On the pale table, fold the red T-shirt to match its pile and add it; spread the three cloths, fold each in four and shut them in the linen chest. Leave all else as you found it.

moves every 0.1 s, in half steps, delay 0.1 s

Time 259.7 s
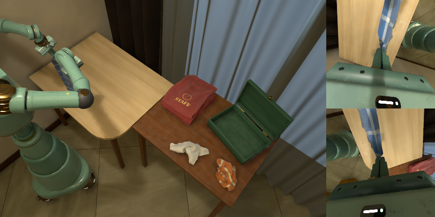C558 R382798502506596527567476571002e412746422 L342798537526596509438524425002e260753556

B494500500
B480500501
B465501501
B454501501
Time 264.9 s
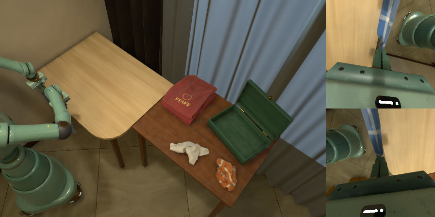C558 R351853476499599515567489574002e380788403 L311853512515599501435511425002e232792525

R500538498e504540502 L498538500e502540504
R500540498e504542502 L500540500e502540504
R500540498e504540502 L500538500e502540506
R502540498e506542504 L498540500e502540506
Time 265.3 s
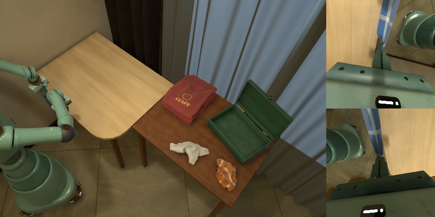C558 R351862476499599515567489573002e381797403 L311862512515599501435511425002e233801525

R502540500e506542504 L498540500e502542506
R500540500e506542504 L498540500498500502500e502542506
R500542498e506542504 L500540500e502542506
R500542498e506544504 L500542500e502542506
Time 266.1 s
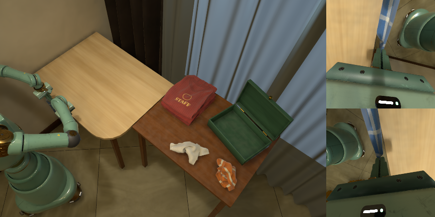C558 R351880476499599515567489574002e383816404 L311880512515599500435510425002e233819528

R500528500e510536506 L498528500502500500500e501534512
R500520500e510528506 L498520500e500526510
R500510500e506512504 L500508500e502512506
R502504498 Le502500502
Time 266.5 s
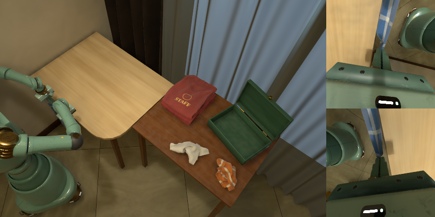C558 R351885477499599515567489574002e385822405 L311885512515599501435511425002e234824530

hold
R500500498 L498502500
hold
hold
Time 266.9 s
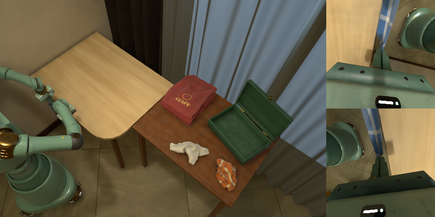C558 R351885476499599515567489574002e385821405 L311885512515599501435511425002e234824530

R506504506498500500500 L504502506498500502500
R513508513494498502500 L511506514496502504500
R521512525490498502500 L521512527496502508500
R530516533488500505500 L530516535494502510500
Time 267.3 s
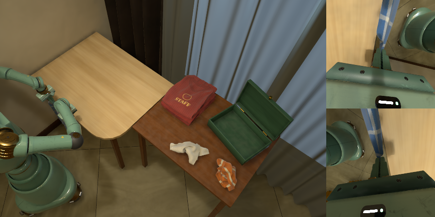C558 R353886478498599512566492574002e384821408 L313886514513599499434508425002e237824530

R534518536488500505500 L532516539494500510500
R536518536490498502500 L532516539496500510500
R536516538 L532516539
R536514538 L534514540
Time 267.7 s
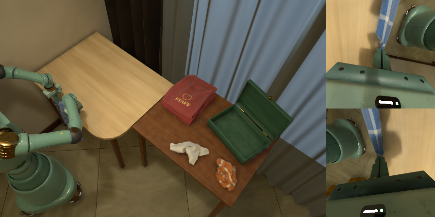C558 R359890486495600505566500575002e381821415 L319890521506600495434500425002e245824529

R536514538 L536514542
R534514538 L534514540
R530510533 L528510533
R521506521 L517506521
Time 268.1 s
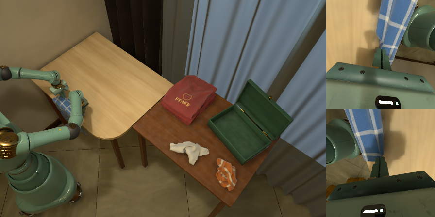C558 R366893494495600504566500575002e377822422 L327893529505600495434499425002e253824526

L508502510
R502500502 L502498504
hold
hold
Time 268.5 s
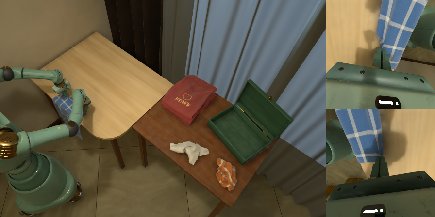C558 R369894497495600505566500575002e375822424 L329894532505600495434500425002e256824525

hold
L498500500
hold
hold
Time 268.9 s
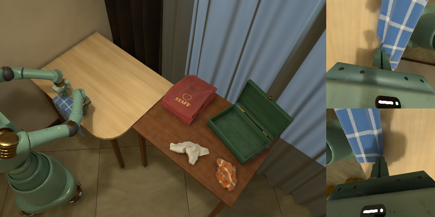C558 R369894497495600505566500575002e375822424 L329894532505600496434500425002e256824525

hold
hold
hold
hold
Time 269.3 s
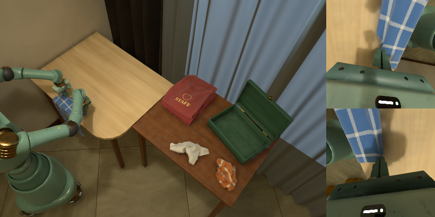C558 R369894497495600505566500575002e375822424 L329894532505600496434500425002e256824525

hold
hold
hold
hold
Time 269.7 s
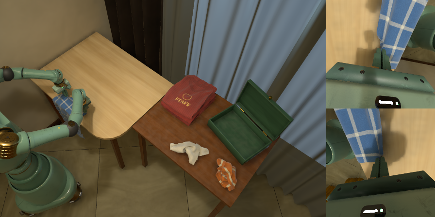C558 R369894497495600505566500575002e375822424 L329894532505600496434500425002e256824525

hold
hold
hold
hold
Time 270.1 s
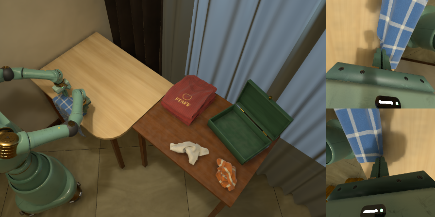C558 R369894497495600505566500575002e375822424 L329894532505600496434500425002e256824525

hold
hold
hold
hold
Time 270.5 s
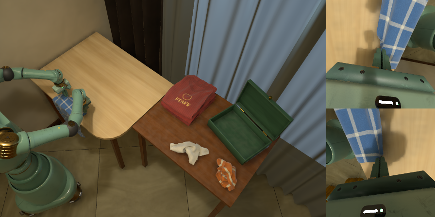C558 R369894497495600505566500575002e375822424 L329894532505600496434500425002e256824525

hold
hold
hold
hold
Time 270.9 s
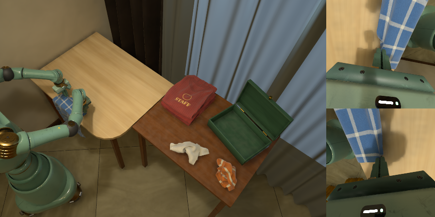C558 R369894497495600505566500575002e375822424 L329894532505600496434500425002e256824525

hold
B501500500
B503500500
B505500500
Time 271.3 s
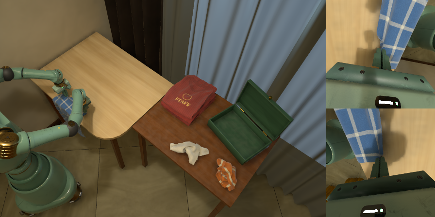C558 R369894497495600505566500575002e375822424 L329894532505600496434500425002e256824525

B507500500
B509500500
B511500500
B514500500
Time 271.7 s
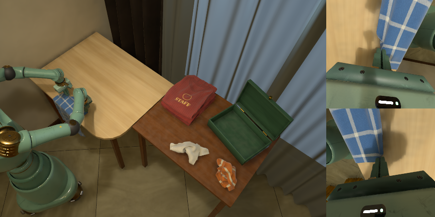C558 R371894500495600505566500575002e378822428 L332894535505600496434500425002e259824528

B516500500
B517500500
B518500500
B520500500
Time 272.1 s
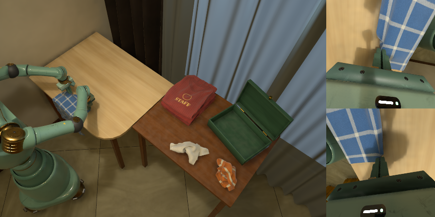C558 R376894505495600505566500575002e382822433 L336894540505600496434500425002e264824534

B521500500
B523500500
B523500500
B525500500
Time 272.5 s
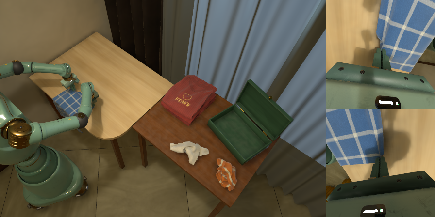C558 R381894511495600505566500575002e387822438 L342894546505600496434500425002e269824539

B525500500
B526500500
B526500500
B525500500
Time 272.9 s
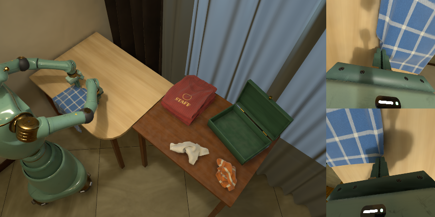C558 R390894520495600505566500575002e396822449 L350894556505600496434500425002e278824549

B526500500
B526500500
B526500500
B524500500
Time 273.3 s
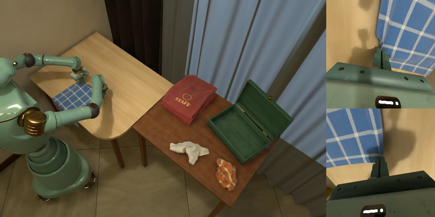C558 R397894529495600505566500575002e404822457 L357894564505600496434500425002e285824557

B523500501
B523500501
B522500500
B520501500
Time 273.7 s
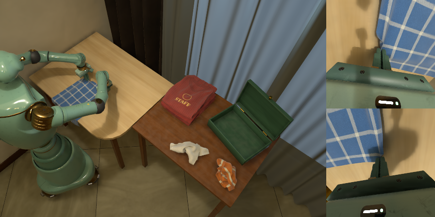C558 R404894536495600505566500575002e410822464 L364894572505600496434500425002e291824565

B519501500
B518500500
B516500500
R502500498 B514500500
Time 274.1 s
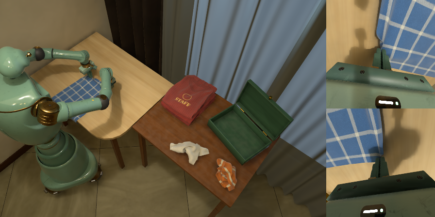C558 R408894542495600505566500575002e414822469 L368894577505600496434500425002e295824569

B512500500
B510500500
B508500500
B506500500
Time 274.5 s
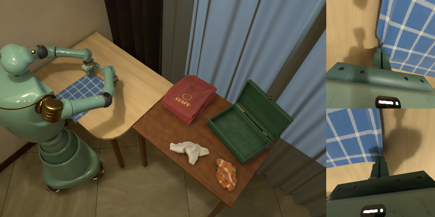C558 R412894546495600505566500575002e418822474 L372894581505600496434500425002e299824574

B504500500
hold
hold
hold
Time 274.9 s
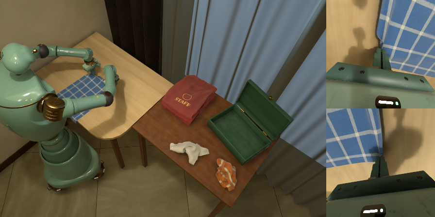C558 R413894547495600505566500575002e419822474 L373894583505600496434500425002e300824575

hold
hold
hold
hold
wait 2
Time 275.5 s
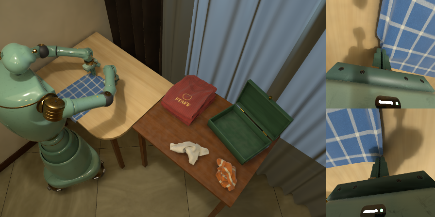C558 R413894547495600505566500575002e419822474 L373894582505600496434500425002e300824575

R504502506500500498500 L504502506
R511504512 L511504512502500500500
R517508517500500496500 L517508519506500500500
R521512523500502492500 L521512523508500502500
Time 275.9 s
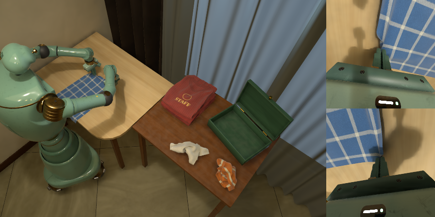C558 R414895548496600505566499575002e418822476 L374895584505600496434500425002e302824574

R521516523502502490500 L521516521508500502500
R517518519502502490510 L517518519510500500510
R513518513502500490505 L513516515510500500504
R509514514504500490505 L511512512510502498500
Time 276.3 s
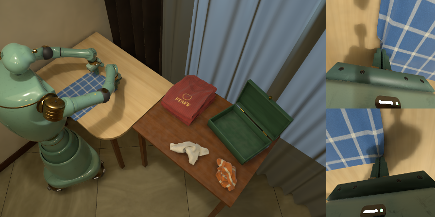C558 R418898553501600505567496574007e413822481 L379898588505600501434504425012e308824571

R506506510506500492500 L508506508510500496508
R506502508508500492506 L506502506510500494515
R508498510510500492500 L508498508510500492500
R509496514512500489500 L513496511512500489500
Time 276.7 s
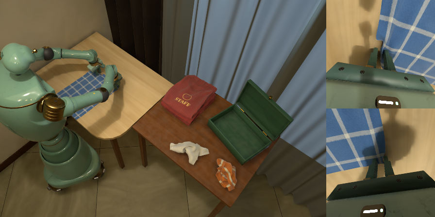C558 R421900556508599509566488574018e412823482 L381900591508599509434512426018e308825570

R517496519515500487500 L519498519515500487500
R521496525517500485508 L523496525517500485508
R515486517512500489500 L515486517512500489500
R502472506506500496510 L502474506506500496510
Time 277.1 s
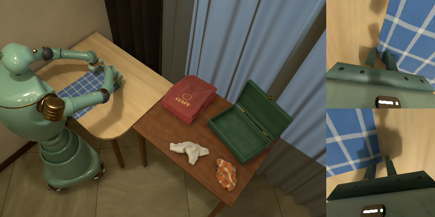C558 R424899559516597518564475572026e413823481 L384899595516597519436525427026e307825570

R498452496 L496452496
R494438490500500500504 L492438490500500500504
R491440488 L491440488
R492454490 L492454490
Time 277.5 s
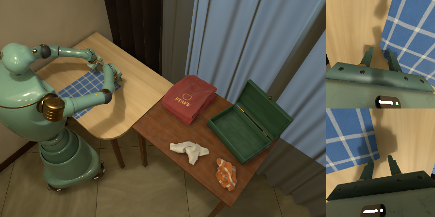C558 R424888559519596521564472572040e419819477 L384889594518596521436528428040e303822575

R494476494 L496476494
L498492498500500500500
hold
hold
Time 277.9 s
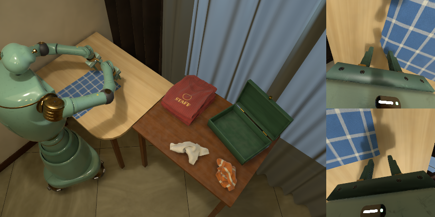C558 R423884558518596521564472572040e420818476 L383884593518596521436528428040e301821576

L500500498
hold
hold
R500498498
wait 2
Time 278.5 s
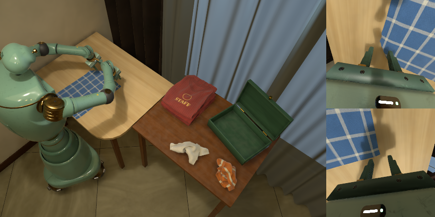C558 R423884558518596521564472572040e420818476 L383884593518596521436528428040e302821576

hold
R498492500 L500492500
R498478500e492490496 L500478500e500488492
R500460500e482484493 L500460500e499478484
R500450498e478478493 L498450498e499472480
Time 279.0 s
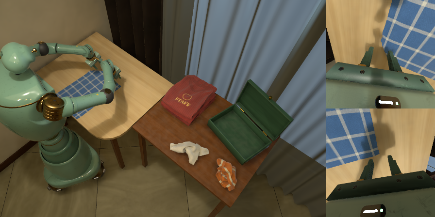C558 R423881558518596521564472572040e420817476 L383881594518596521436528428040e301820576

R498452496e480478493 L498450498e499472482
R498458500e478480495 L500458500e501474482
R500472500e474484497 L500472500e503478478
Re478494499 Le503490480
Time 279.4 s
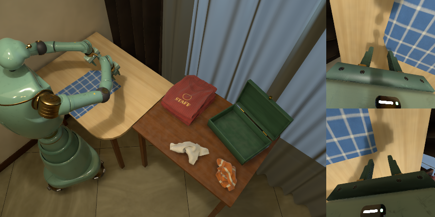C558 R423871558518596521564473572040e415812475 L383871593518596521436528428040e301814572

hold
hold
hold
R500498500
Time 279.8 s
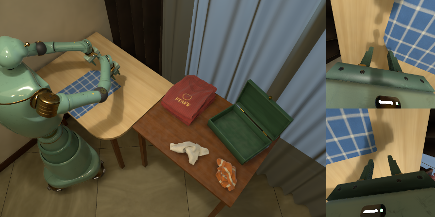C558 R423871558518596521564473572040e412811474 L383871593518596521436528428040e302813569

hold
B494500500
B482500500
R496496496 B470500500
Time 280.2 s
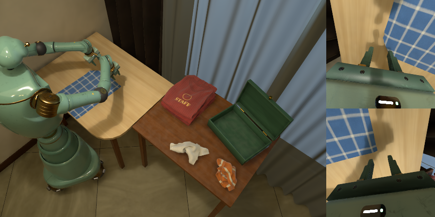C558 R422871557518596520564473572040e412811474 L382871593518596521436527428040e301812569

B459500500
B450500500
B443500500
B437500500
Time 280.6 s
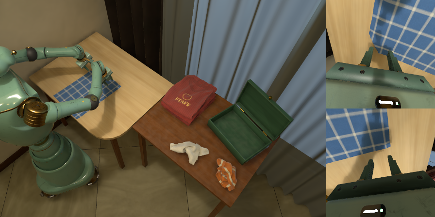C558 R409871543518596521564473572040e401811461 L369871578518596521436528428040e290812556

B435500499
B436500499
B440500500
B448500500
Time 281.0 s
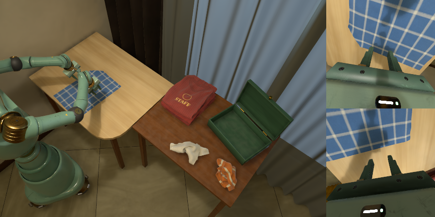C558 R389870519518596521564472572040e379811436 L349870555518596521436528428040e268812531

B455500500
B465500500
B478500500
B491500500
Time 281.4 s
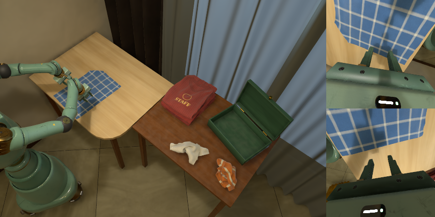C558 R378870508519596521564472572040e368811425 L339870543519596521436528428040e258813520

hold
hold
hold
hold
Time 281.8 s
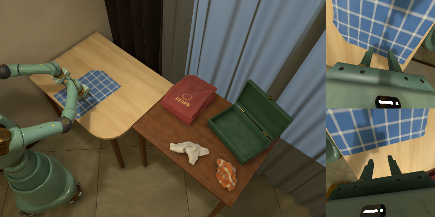C558 R379871508518596521564473572040e368811424 L339871543518596521436528428040e257813519

R486500491502500498503 L482502495502500498503
R471506483506500496509 L461506490506500496509
R453510470510500492500 L435510483510500492500
R438512463514500489506 L419512478511500487506
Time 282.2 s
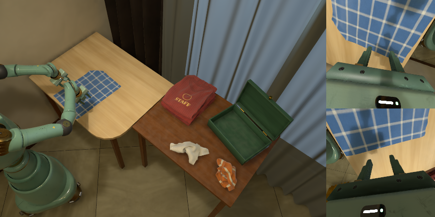C558 R374871505521595524563469571049e369813421 L333871542521595524437532429049e252814521

R434516461513500487500 L417516478513500487500
R440518465513500487506 L425520479514500489506
R448522468513500487500 L433522481514500489500
R455524472513500487506 L439524481513500487506
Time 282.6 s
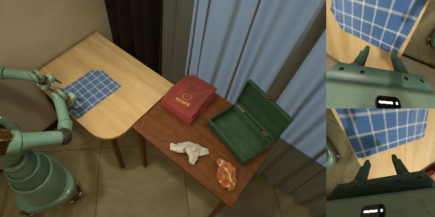C558 R360876497530589534559454566061e368823410 L315876537530589535441546434061e226820522

R463524476514500489500 L451526482513500487500
R469528477514500489500 L461528484513500487500
R479530481513500487500 L475528485513500487500
R483530485515500485500 L483528485515500487500
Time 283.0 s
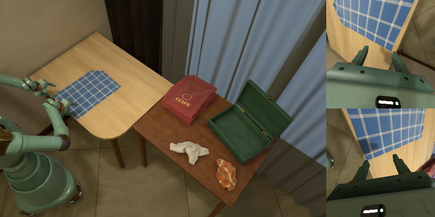C558 R353881492537583542555444562067e366827406 L306881534537583542445556438067e216822519

R487532487515500485500 L487532487515500485500
R489534488515500485503 L489534488517500485503
R492538490517500485500 L492538492517500485500
R494540492517500485500 L496540494517500485500
